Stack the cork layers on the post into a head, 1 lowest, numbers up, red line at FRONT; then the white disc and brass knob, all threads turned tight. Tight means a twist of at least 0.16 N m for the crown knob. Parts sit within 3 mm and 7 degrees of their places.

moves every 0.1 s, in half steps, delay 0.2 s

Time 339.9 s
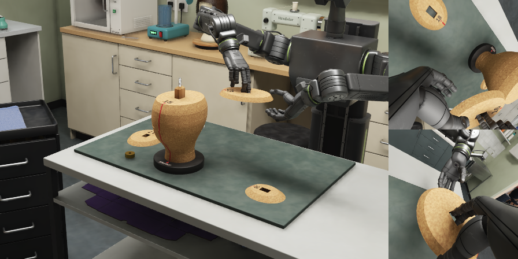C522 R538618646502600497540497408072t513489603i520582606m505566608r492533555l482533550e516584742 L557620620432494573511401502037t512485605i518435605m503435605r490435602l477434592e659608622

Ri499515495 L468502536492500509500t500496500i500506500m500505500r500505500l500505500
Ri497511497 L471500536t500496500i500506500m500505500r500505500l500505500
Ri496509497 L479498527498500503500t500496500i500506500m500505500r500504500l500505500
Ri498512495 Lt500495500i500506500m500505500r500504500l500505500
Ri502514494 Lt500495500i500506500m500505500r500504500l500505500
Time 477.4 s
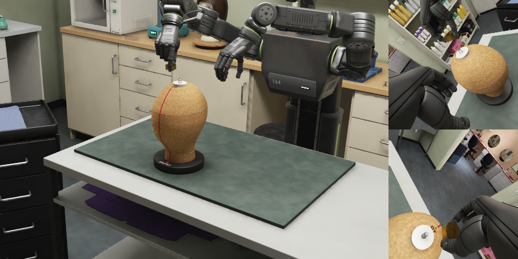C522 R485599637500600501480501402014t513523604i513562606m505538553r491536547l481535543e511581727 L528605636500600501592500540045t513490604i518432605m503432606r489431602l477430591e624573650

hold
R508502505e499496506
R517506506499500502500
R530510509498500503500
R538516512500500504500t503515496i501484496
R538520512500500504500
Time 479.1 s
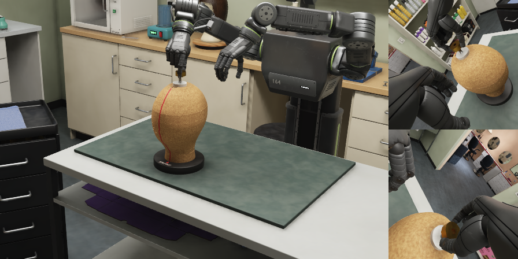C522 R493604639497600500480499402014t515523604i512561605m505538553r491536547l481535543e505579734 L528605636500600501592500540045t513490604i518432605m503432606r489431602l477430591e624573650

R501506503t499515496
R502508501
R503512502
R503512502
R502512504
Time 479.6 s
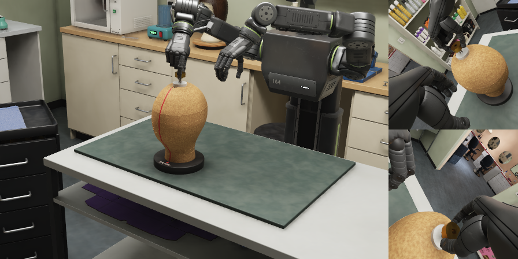C522 R493606639497600500480499402014t513523604i512561605m505538553r491536547l481535543e505579734 L528605636500600501592500540045t513490604i518432605m503432606r489431602l477430591e624573650

R502510504
R502508504
R502506504
hold
R502498504
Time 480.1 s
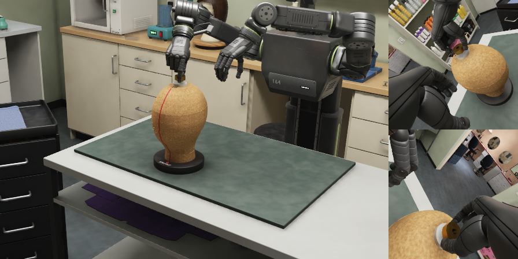C522 R493608639497600500480499402014t513524604i512562605m505538553r491536547l481535543e504580735 L528605636500600501592500540045t513490604i518432605m503432606r489431602l477430591e624572650

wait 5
Rt501510497i501490498
Rt500502499i500498499m500500501r500500501l500500501
Rt500495500i500505500m500500502r500499502
Rt497496500i503504500m500500503l500499502
Rt492498500i509501500r500499502
Rt486503500i514496500m500500502r500500502l501499502
Rt485507500i515492500
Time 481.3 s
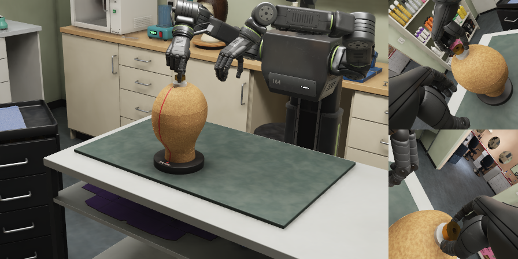C522 R493608639497600500480499402019t508520604i518566605m505538555r491535549l481534544e504580735 L528605636500600501592500540045t513490604i518432605m503432606r489431602l477430591e624572650

Rt490508500i509492500m500500501
Rt499510499i501491499m500500501r500500501
Rt506512500i495490499l500500501
Rt509512500i494489498m500500501
Rt510507501i495493499
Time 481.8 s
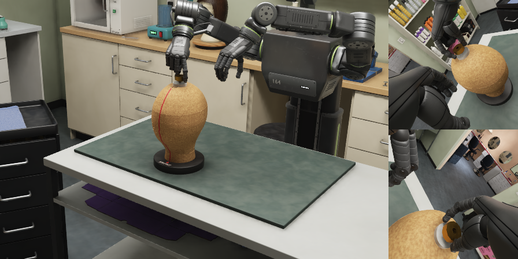C522 R493608639497600500480499402005t497529604i528555605m505538557r491535551l482534546e504580735 L528605636500600501592500540045t513490604i518432605m503432606r489431602l477430591e624573650

Rt510507500i495494498r500500501
Rt510507499i494494498
Rt510508498i493494498m500500501
Rt511508497i492494498
Rt512509497i492494498
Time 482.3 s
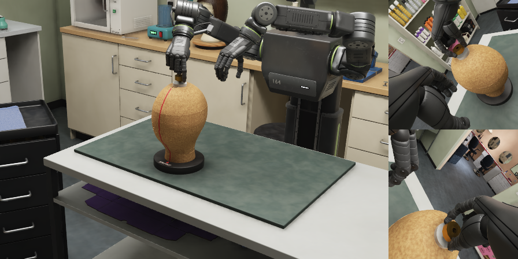C522 R493608639497600500480499402009t501526605i524557606m505538558r491535552l482534547e504580735 L528605636500600501592500540045t513490604i518432605m503432606r489431602l477430591e624573650

Rt512510497i493492498
Rt510511497i494491498
R501498503t508512497
Rt503499500i497501500
Rt501496500i498504500
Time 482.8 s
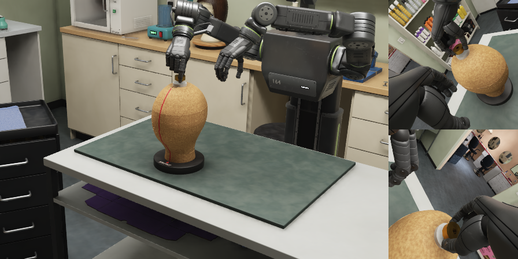C522 R493608639497600500480499402014t514524605i512562606m505538558r491535552l482534547e504580735 L528605636500600501592500540045t513490604i518432605m503432606r489431602l477430591e624573650

Ri500504499
Rt494497499i505502499
Rt487501499i513498500
Rt482506499i516494500
Rt486508499i513492500
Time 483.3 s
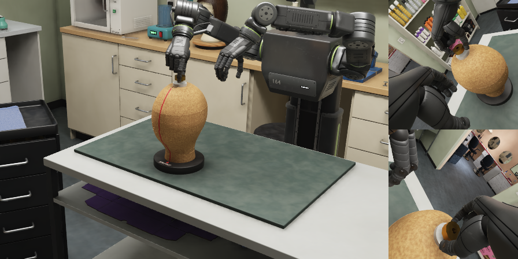C522 R492607639497600500480499402019t509520605i517566605m505538558r491535552l482534547e504580735 L528605636500600501592500540045t513490604i518432605m503432606r489431602l477430591e624572650

Rt494510500i505491500
Rt504511500i498490499
Rt509512500i494489498
Rt511509500i495493498
Ri495494498
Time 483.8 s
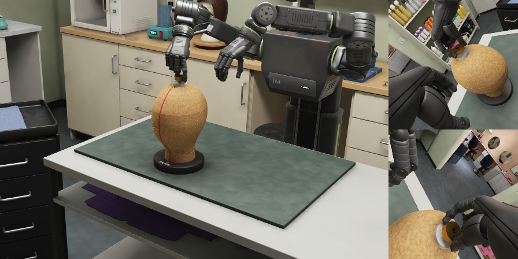C522 R492607639497600500480499402005t497528604i527555605m505538558r491535552l482534547e504580735 L528605636500600501592500540045t513490604i518432605m503432606r489431602l477430591e624573650

Rt510507499i495494498
Rt510507498i493494498
Rt512508498i493495498
Rt512508498i492494498
Rt512509497i492493498
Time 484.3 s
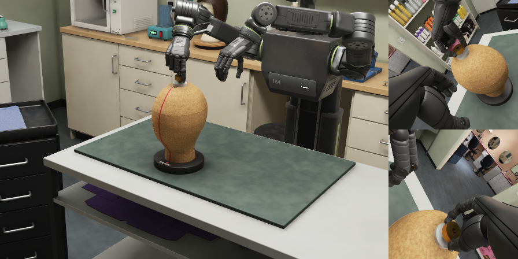C522 R493608639497600500480499402010t502526605i522558605m505538558r491535552l482534547e504580735 L528605636500600501592500540045t513490604i518432605m503432606r489431602l477430591e624573650

Rt511510497i493491498
Rt510511496
Rt505500500i497501500
Rt502497500i498503500
Rt501496500i499504500
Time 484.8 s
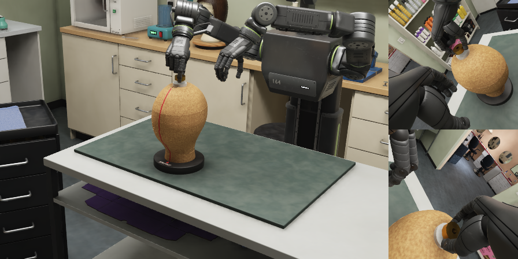C522 R492608639497600500480499402014t513523605i512562606m505538558r491535552l482534547e504580735 L528605636500600501592500540045t513490604i518432605m503432606r489431602l477430591e624572650

Rt497497500i503503500
Rt490500500i510500500
Rt484505500i516496500
Rt484508499i515492500
Rt491509499i509492500
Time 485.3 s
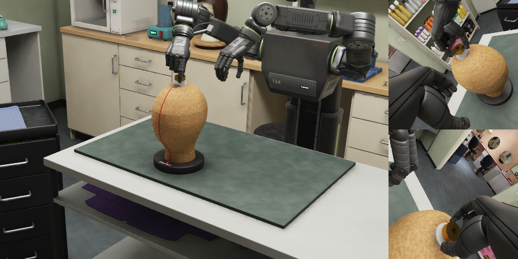C522 R493607639497600500480499402018t505521605i521565606m505538558r491535552l482534547e504580735 L528605636500600501592500540045t513490604i518432605m503432606r489431602l477430591e624573650

Rt500510499i500490499
Rt507511500i494489498
Rt509512500i494489498
Rt510508500i495494498
Ri495494498
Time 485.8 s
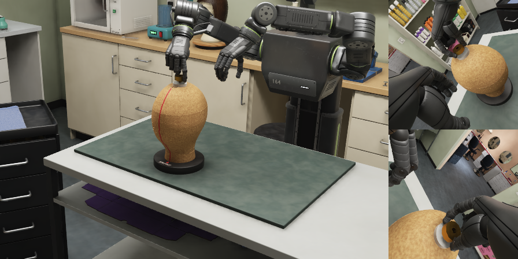C522 R493607639497600500480499402005t497529604i527555605m505538558r491535552l482534547e504580735 L528605636500600501592500540045t513490604i518432605m503432606r489431602l477430591e624573650

Rt511507499i494495498
Rt511507498i493494498
Rt512508497i492494498
Rt512509497i492493498
Rt512510497i493492498
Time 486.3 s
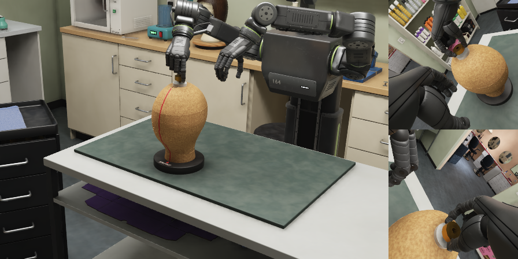C522 R493608639497600500480499402011t503525605i521559606m505538558r491535552l482534547e504580735 L528605636500600501592500540045t513490604i518432605m503432606r489431602l477430591e624573650

Rt510511497i494491498
hold
Rt502499500i497502500
Rt501496500i499505500
Rt498496500i501505500
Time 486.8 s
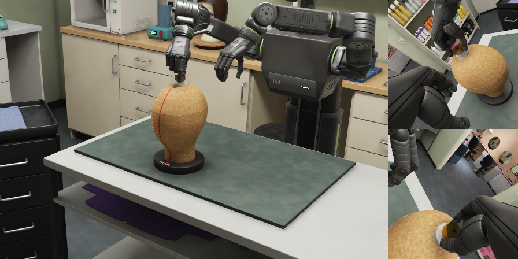C522 R493608639497600500480499402015t515523605i512563606m505538558r491535552l482534547e504580735 L528605636500600501592500540045t513490604i518432605m503432606r489431602l477430591e624573650

Rt492498499i507502499
Rt485502499i513497499
R503500502t482507499i516493500
Rt488508499i512492500
Rt497510500i504491500
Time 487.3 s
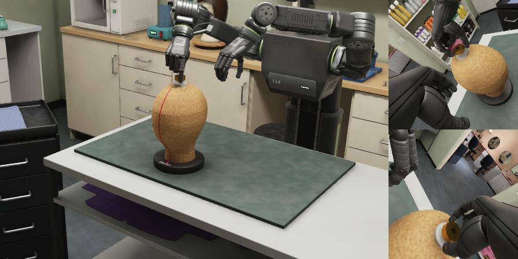C522 R492608639497600500480499402016t501522605i524563605m505538558r491535552l482534547e504580735 L528605636500600501592500540045t513490604i518432605m503432606r489431602l477430591e624573650

Rt505511500i496490499
Rt508512500i493489498
Rt510508500i495493498
Ri495494498
Rt510507499i494494498
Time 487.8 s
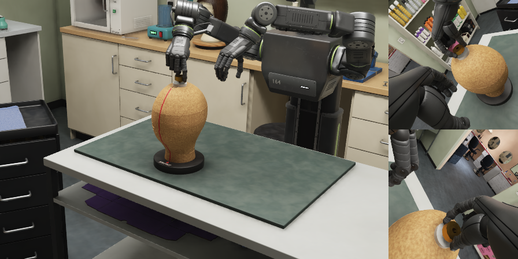C522 R493608639497600500480499402006t498529605i526555605m505538558r491535552l482534547e504580735 L528605636500600500592500540045t513490604i518432605m503432606r489431602l477430591e624573650

Rt510507498i493494498
Rt512508498i493494498
Rt512509497i493494498
Rt512510497i493493498
Rt510511497i493491498
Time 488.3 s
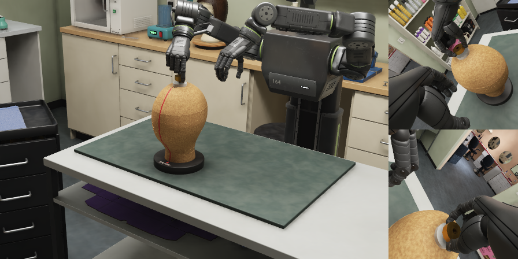C522 R493608639497600500480499402012t507524605i519560606m505538558r491535552l482534547e504580735 L528605636500600501592500540045t513490604i518432605m503432606r489431602l477430591e624573650

Rt508511497
Rt504500499i497501500
Rt502496499i499504500
Ri499504500
Rt495497500i504503500
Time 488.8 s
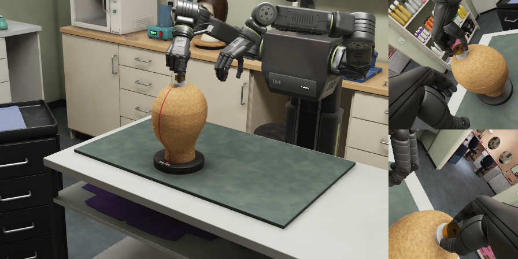C522 R493608639497600500480499402017t514522604i512565606m505538558r491535552l482534547e504580735 L528605636500600501592500540045t513490604i518432605m503432606r489431602l477430591e624573650

Rt487500500i511499500
Rt482505500i516495500
Rt485508499i515492499
Rt493509499i507491499
Rt502511500i499490499
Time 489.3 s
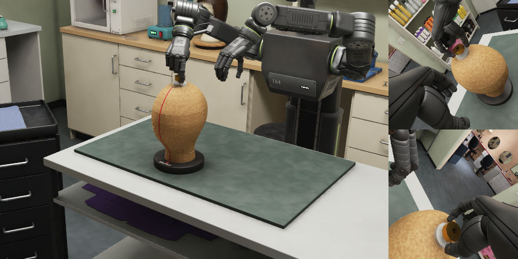C522 R493608639497600500480499402014t498523605i527562606m505538558r491535552l482534547e504580735 L528605636500600501592500540045t513490604i518432605m503432606r489431602l477430591e624573650

Rt508512500i494489498
Rt510509501i494492499
hold
Rt510507499i494494498
Rt510507499i493494498
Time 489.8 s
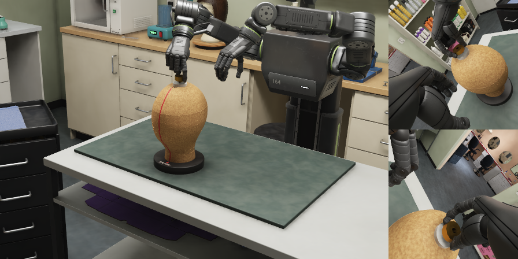C522 R493607639497600500480499402006t499528605i526556606m505538558r491535552l482534547e504580735 L528605636500600500592500540045t513490604i518432605m503432606r489431602l477430591e624573650

Rt511507498i493494498
Rt512508497i493493498
Rt512509497i493493498
Rt511510497i493492498
Rt510511497
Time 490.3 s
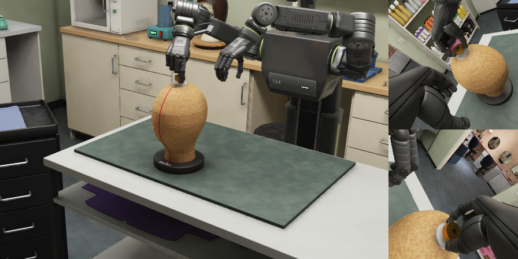C522 R493608639497600500480499402013t507524605i518561606m505538558r491535552l482534547e504580735 L528605636500600501592500540045t513490604i518432605m503432606r489431602l477430591e624573650

Rt505500500i496500500
Rt503498500i498503500
Rt501496500i498504500
Rt497496499i501503499
Rt490499499i508501499
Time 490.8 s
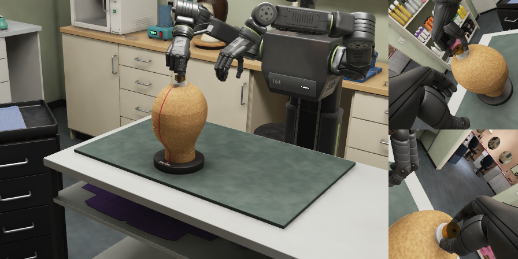C522 R493608639497600500480499402017t514522605i512565606m505538558r491535552l482534547e504580735 L528605636500600501592500540045t513490604i518432605m503432606r489431602l477430591e624572650

Rt484503500i515496500
Rt483507499i516493500
Rt490509499i511492500
Rt499510499i502491499
Rt506511500i495489499
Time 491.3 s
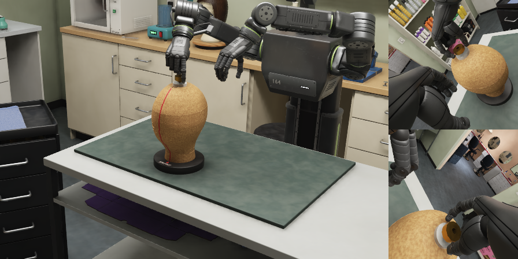C522 R493608639497600500480499402009t496527604i529559605m505538558r491535552l482534547e504580735 L528605636500600501592500540045t513490604i518432605m503432606r489431602l477430591e624573650

Rt509511500i493489498
Rt510508501i495493499
Rt510507500i495494498
Rt510507499i494494498
Rt511507498i493495498
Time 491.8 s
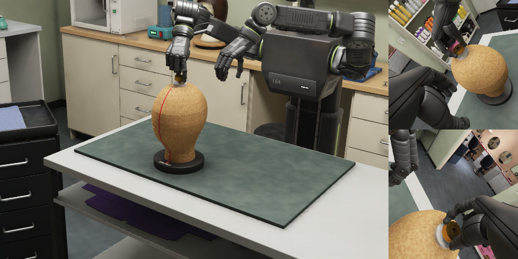C522 R493607639497600500480499402007t499527605i525556605m505538558r491535552l482534547e504580735 L528605636500600501592500540045t513490604i518432605m503432606r489431602l477430591e624573650

Rt512508497i493494498
Rt512509497i492493498
Rt511510497i493492498
Rt510511497i494491498
hold
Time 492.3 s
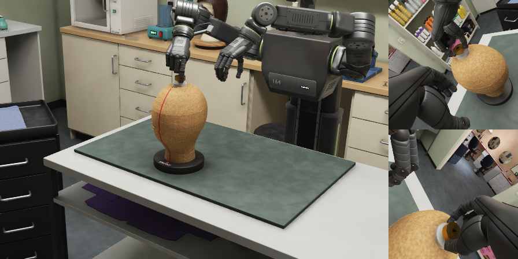C522 R493608639497600500480499402014t510523605i515562606m505538558r491535552l482534547e504580735 L528605636500600501592500540045t513490604i518432605m503432606r489431602l477430591e624573650

Rt503499500i497501500
Rt502496500i498504500
Rt500496500i499504500
Rt494497499i505502499
Rt487501500i513498500
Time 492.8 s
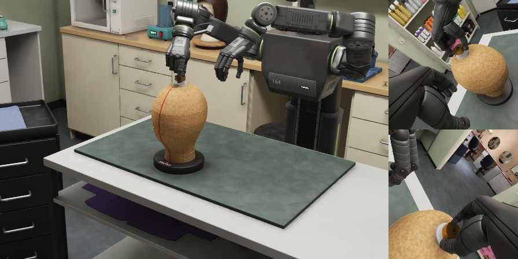C522 R493608639497600500480499402018t514521605i511565606m505538558r491535552l482534547e504580735 L528605636500600501592500540045t513490604i518432605m503432606r489431602l477430591e624572650

Rt483506500i517494500
Rt486509499i513492500
Rt495510499i505491500
Rt504511499i498490499
Rt509512500i494489498
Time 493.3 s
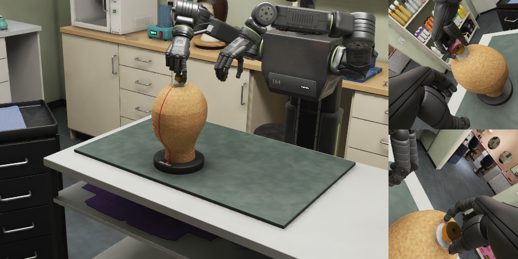C522 R493608639497600500480499402009t495527604i529558606m505538558r491535552l482534547e504580735 L528605636500600501592500540045t513490604i518432605m503432606r489431602l477430591e624573650

Rt510508500i495493498
Ri495494498
Rt510507499i495494498
R502500501t511507499i494495498
Rt512508498i493495498
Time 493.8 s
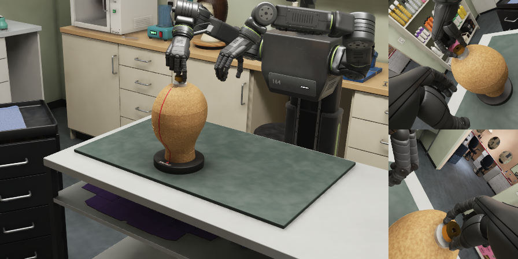C522 R493608639497600500480499402007t500527605i525556605m505538558r491535552l482534547e504580735 L528605636500600501592500540045t513490604i518432605m503432606r489431602l477430591e624573650

Rt512508497i492494498
Rt512509497i492493498
Rt511510497i493492498
Rt509511497i495491498
Rt504500500i496501500
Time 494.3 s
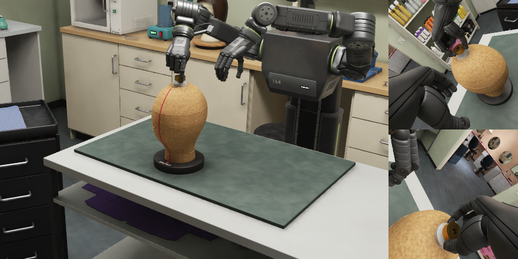C522 R493608639497600500480499402014t510523605i516561606m505538558r491535552l482534547e504580735 L528605636500600501592500540045t513490604i518432605m503432606r489431602l477430591e624573650

Rt501497500i497504500
Rt500496500i498505500
Rt496497499i503503499
Rt489500500i510500500
Rt483504500i515495500
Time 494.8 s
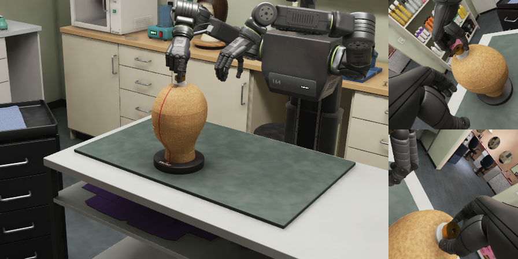C522 R492608639497600500480499402019t514520605i512566606m505538558r491535552l482534547e504580735 L528605636500600501592500540045t513490604i518432605m503432606r489431602l477430591e624573650

Rt483507499i515492500
Rt491509499i509492500
Rt501511499i501491499
Rt508512499i495489498
Rt509511500i494489498
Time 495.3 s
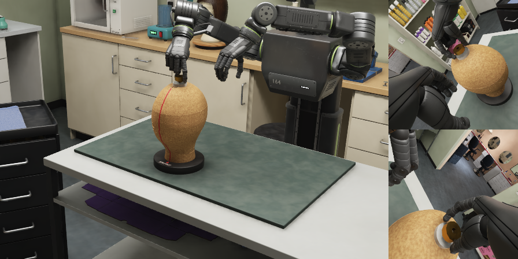C522 R492608639497600500480499402006t496528604i528556605m505538558r491535552l482534547e504580735 L528605636500600501592500540045t513490604i518432605m503432606r489431602l477430591e624573650

Rt510507500i495493498
Ri494494499
Rt511506499i493495498
Rt511507498i492494498
Rt512508498i492494498
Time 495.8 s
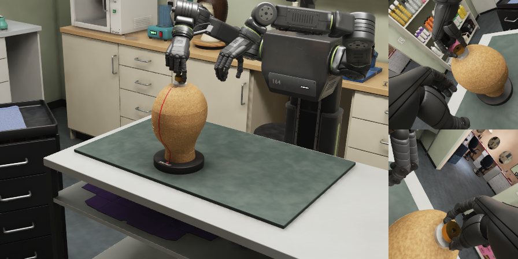C522 R493608639497600500480499402007t500527605i525557606m505538558r491535552l482534547e504580735 L528605636500600501592500540045t513490604i518432605m503432606r489431602l477430591e624573650

Rt512509497i492493498
Rt512510497i493492498
Rt510511497i495490498
Rt508512497
Rt503498500i498502500
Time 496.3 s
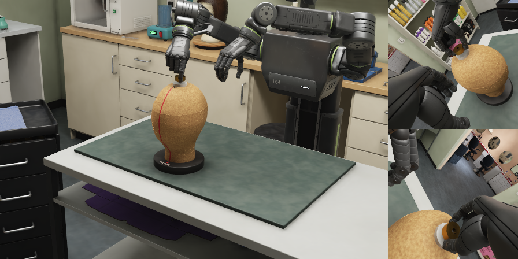C522 R493608639497600500480499402014t512524605i513562606m505538558r491535552l482534547e504580735 L528605636500600501592500540045t513490604i518432605m503432606r489431602l477430591e624573650

Rt501496500i498504500
Rt498495499i500504499
Rt492498499i507502499
Rt485502500i514497500
Rt483507499i517493500
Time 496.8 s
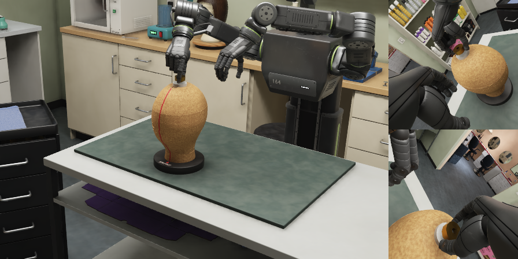C522 R493608639497600500480499402020t512520604i513566605m505538558r491535552l482534547e504580735 L528605636500600501592500540045t513490604i518432605m503432606r489431602l477430591e624572650

Rt488509499i512492500
Rt497510499i504491499
Rt505511500i496490499
Rt508511500i493489498
Rt510508501i495493499
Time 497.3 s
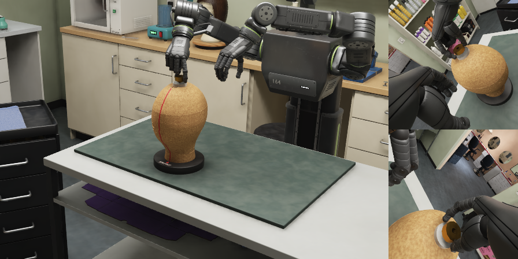C522 R492608639497600500480499402005t496529604i528556605m505538558r491535552l482534547e504580735 L528605636500600501592500540045t513490604i518432605m503432606r489431602l477430591e624573650

Rt510507500i495494498
Rt510507499i494494498
Rt511507498i493494498
Rt511507498i492493498
Rt512508497i492493498
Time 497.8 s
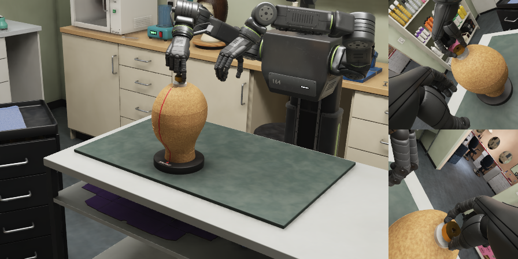C522 R493608639497600500480499402008t501527605i524558606m505538558r491535552l482534547e504580735 L528605636500600501592500540045t513490604i518432605m503432606r489431602l477430591e624573650

Rt512509497i492492498
Rt512510497i494491498
Rt509511497i496490498
Rt504500500i497501500
Rt501496500i498504500
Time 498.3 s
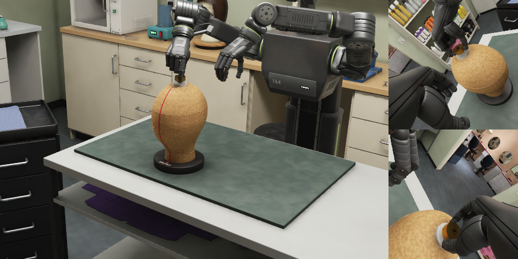C522 R493608639497600500480499402014t513524605i513562606m505538558r491535552l482534547e504580735 L528605636500600501592500540045t513490604i518432605m503432606r489431602l477430591e624573650

Ri499504500
Rt495497500i504502500
Rt488500500i511499500
Rt483505500i516494500
Rt485508499i515492500
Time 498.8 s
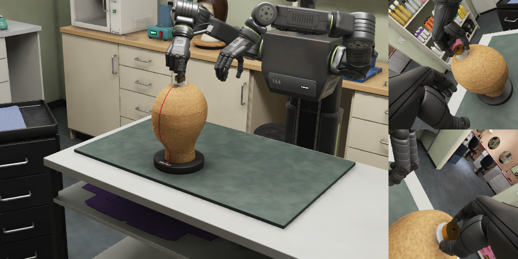C522 R492608639497600500480499402019t506520605i518566606m505538558r491535552l482534547e504580735 L528605636500600501592500540045t513490604i518432605m503432606r489431602l477430591e624573650

Rt493509499i507491499
Rt502511499i499490498
Rt508512500i494489498
Rt510509501
Rt510507500i495494499
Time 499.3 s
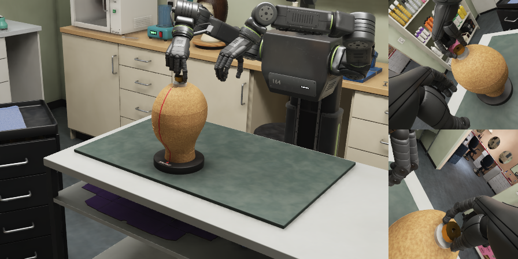C522 R492608639497600500480499402005t497529604i527555605m505538558r491535552l482534547e504580735 L528605636500600501592500540045t513490604i518432605m503432606r489431602l477430591e624573650

Ri494494498
Rt510507499i493494498
Rt511507498i493494498
Rt512507498i493493498
Rt513509497i493492498
